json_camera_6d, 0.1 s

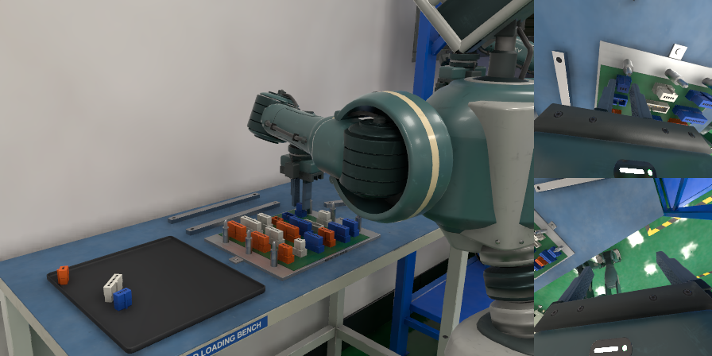R 474 -154 1264, -1 96 28, 90 -12 41, 110. L 87 65 1314, 0 96 29, 67 21 -71, 26. Base. Camera 483, 1 -96 -29
{"right": {"position": [0.474, -0.154, 1.264], "rotation": [-0.429, -0.259, 0.865, 0.903, -0.118, 0.413], "gripper": 0.110}, "left": {"position": [0.087, 0.065, 1.314], "rotation": [0.740, -0.194, 0.644, 0.672, 0.214, -0.709], "gripper": 0.026}, "base": [0.000, 0.000, 0.000]}

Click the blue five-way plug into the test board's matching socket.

{"right": {"position": [0.474, -0.154, 1.265], "rotation": [-0.429, -0.259, 0.865, 0.903, -0.118, 0.413], "gripper": 0.110}, "left": {"position": [0.087, 0.065, 1.314], "rotation": [0.738, -0.193, 0.646, 0.675, 0.216, -0.706], "gripper": 0.034}, "base": [0.000, 0.000, 0.000]}
